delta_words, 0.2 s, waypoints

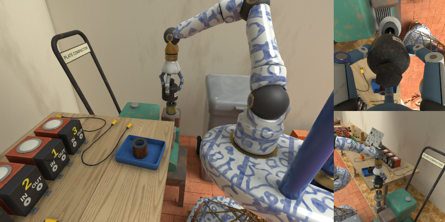R 21 392 823, -1 100 -1, 71 0 -70, 77, tips 0 -49 147, 39 23 147, -40 22 147. Base. Camera 536, 1 54 84, 100 -1 0

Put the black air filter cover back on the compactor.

R right 9 down 25 away 23 tipaway 0 close 15t500512498i481492496m520490495 B500500500
